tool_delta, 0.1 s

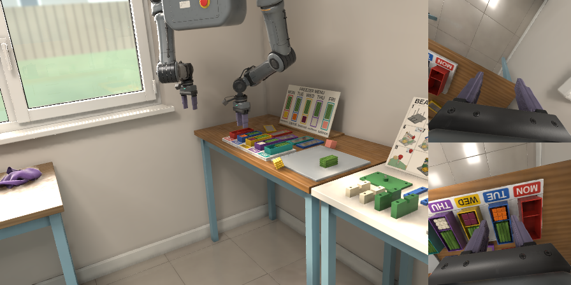R 105 493 1830, 0 100 0, -45 0 89, 47. L -174 406 1992, 0 100 0, -73 0 68, 66. Base. Camera 1400, -3 30 95, 100 9 0

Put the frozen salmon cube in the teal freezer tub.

R499501500500500500500 L500500500 B514494519
